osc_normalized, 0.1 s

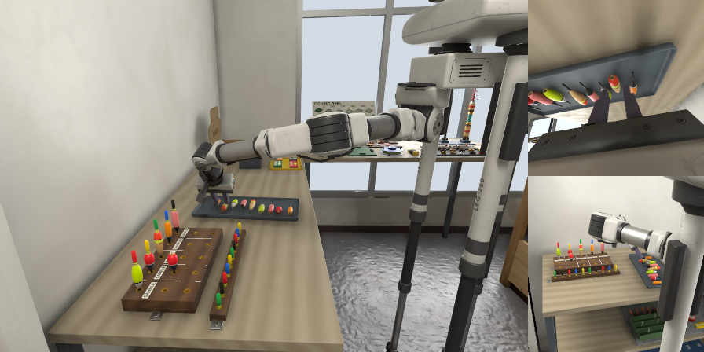R 827 -80 51, -6 -55 -83, 99 -10 0, 25. Base. Camera 657 866 457, 2 -95 -32, -100 -2 -2

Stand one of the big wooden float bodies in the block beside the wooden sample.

[0.002, -0.013, -0.026, 0.000, 0.000, 0.000, 0.55, 0.000, 0.000, 0.000]
